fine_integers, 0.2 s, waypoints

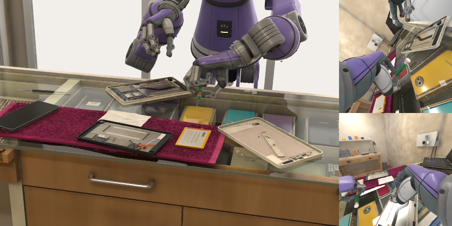R 574 -112 113, 58 32 -74, 67 -72 21, 26, tips 15 26 124, 23 67 125, 6 67 125, -10 40 66. L 706 9 42, 34 -25 -91, -8 95 -29, 1, tips 18 -34 106, 19 -56 108, 6 -44 64, -10 -42 57. Camera 1964 187 538, -90 -18 -39, -20 98 2
57436,-11227,11282,-26312,-11551,-10963,2601,1517,2567,12414,2347,6661,12539,622,6675,12545,-1024,4027,6604,70560,924,4210,-1792,27769,-3986,120,1753,-3408,10625,1893,-5650,10790,646,-4406,6420,-1004,-4220,5725

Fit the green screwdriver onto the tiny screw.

58063,-10165,12320,-26040,-13022,-10148,2455,1515,2738,12414,2347,6761,12539,622,6775,12545,-1023,4023,6539,70304,1105,4706,-3629,28306,-5152,0,1748,-3692,10434,1949,-5263,10557,645,-4486,6348,-1005,-4217,5734
